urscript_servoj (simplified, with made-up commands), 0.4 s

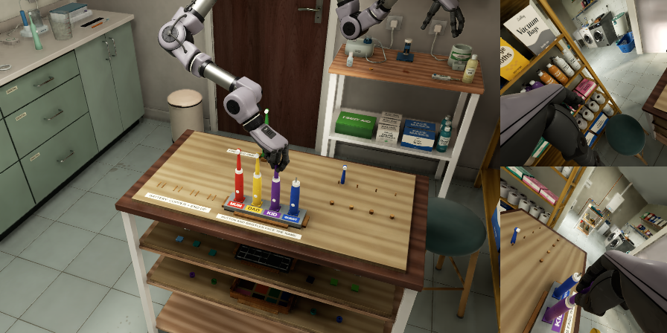R joints -25 45 103 41 -31 -2, 384 -470 201, 11 -2 -99, 98 19 10, 3, tips 16 37 124, 21 54 125, 5 57 126, -12 43 56, -28 40 51. L joints 24 2 120 2 -107 1, 520 278 461, 0 0 -100, -100 0 0, 96, tips 15 12 123, 26 -105 124, 5 -106 125, -16 -106 122, -40 -102 103. Torso joints 781. Base. Camera 1024 -1324 953, -54 61 -58, 75 66 0
right: servoj([-0.4401, 0.7859, 1.7907, 0.7170, -0.5438, -0.0367])
right: rq_move(247)
right: set_thumb([0.016, 0.037, 0.124])
right: set_index([0.021, 0.054, 0.125])
right: set_middle([0.005, 0.057, 0.126])
right: set_ring([-0.012, 0.043, 0.056])
right: set_little([-0.028, 0.040, 0.051])
left: servoj([0.4244, 0.0363, 2.0913, 0.0368, -1.8694, 0.0190])
left: rq_move(0)
left: set_thumb([0.015, 0.012, 0.123])
left: set_index([0.026, -0.105, 0.124])
left: set_middle([0.005, -0.106, 0.125])
left: set_ring([-0.016, -0.106, 0.122])
left: set_little([-0.040, -0.102, 0.103])
set_torso([0.781])
set_base([0.000, 0.000, 0.0000])

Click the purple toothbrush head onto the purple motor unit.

right: servoj([-0.4402, 0.7856, 1.7902, 0.7180, -0.5441, -0.0370])
right: rq_move(222)
right: set_thumb([0.015, 0.031, 0.124])
right: set_index([0.022, 0.061, 0.125])
right: set_middle([0.005, 0.063, 0.125])
right: set_ring([-0.012, 0.042, 0.057])
right: set_little([-0.028, 0.039, 0.052])
set_base([0.000, 0.000, -0.0001])
